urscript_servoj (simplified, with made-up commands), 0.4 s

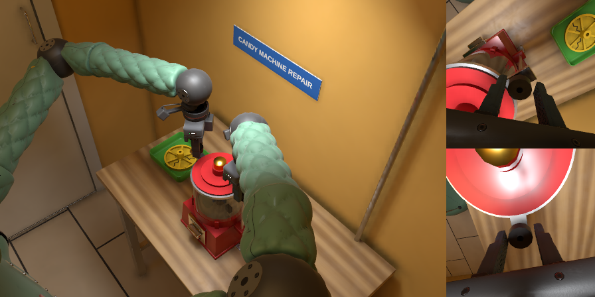R joints 146 27 -136 112 134 -65 141, 669 -104 267, 0 0 -100, 100 6 0, 39. L joints 105 39 -84 112 106 -100 -151, 669 94 269, 0 0 -100, 71 70 0, 40. Torso joints 440. Base. Camera 206 -578 1121, 44 53 -73, 77 -63 1
right: servoj([2.5515, 0.4756, -2.3815, 1.9612, 2.3303, -1.1428, 2.4636])
right: rq_move(166)
left: servoj([1.8272, 0.6882, -1.4596, 1.9548, 1.8548, -1.7396, -2.6285])
left: rq_move(163)
set_torso([0.440])
set_base([0.000, 0.000, 0.0000])

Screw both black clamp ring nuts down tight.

right: servoj([2.4477, 0.5558, -2.2388, 1.9643, 2.2160, -1.2418, 2.0787])
right: rq_move(154)
left: servoj([1.8608, 0.6899, -1.5023, 1.9593, 1.8631, -1.7141, -2.1520])
left: rq_move(152)
set_torso([0.442])
set_base([0.000, 0.000, 0.0001])
